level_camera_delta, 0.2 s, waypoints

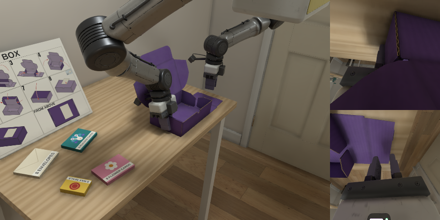R 221 541 1149, 1 100 1, 37 -1 93, 24. L 34 587 891, 22 96 -15, 59 -1 81, 6. Base. Camera 1408, 2 51 86, 100 -5 0

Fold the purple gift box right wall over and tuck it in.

R511515513501520500500 L504507497498501495501 B500500500
